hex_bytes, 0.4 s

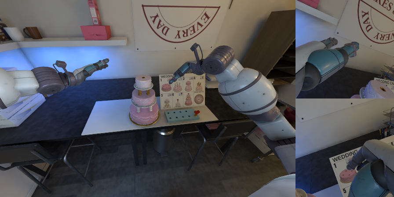R 163 264 566, -64 72 26, 40 3 92, 78, tips 21 -11 152, 22 121 155, 8 54 93. L -215 247 515, 83 49 26, 19 20 -96, 58, tips 88 -109 107, 46 -181 114, 8 -193 122. Base. Head -18 37. Camera 1474, 0 61 79, 100 0 0

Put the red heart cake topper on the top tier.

4499147C58D382272487D8018B7803806785808800800800800800800800800800844800800800800800800800800800800800800800800
